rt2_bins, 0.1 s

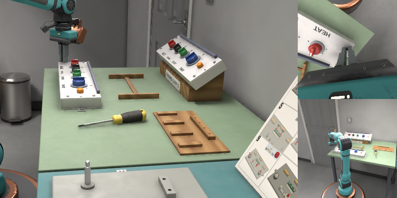R 254 389 53, 0 1 -100, -88 47 0, 7. Base. Camera 775 -1249 448, -10 95 -31, 99 11 4

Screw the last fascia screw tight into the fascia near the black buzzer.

0 128 128 128 128 128 86 254 128 128 128
